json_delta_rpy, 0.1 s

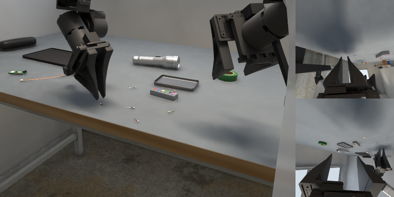R 630 -68 911, 45 68 -57, -84 54 -2, 75. L 512 205 826, -9 -74 -67, 99 -12 0, 16. Camera 101 -252 1085, 73 55 -40, 61 -79 3

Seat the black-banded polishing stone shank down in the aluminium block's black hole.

{}
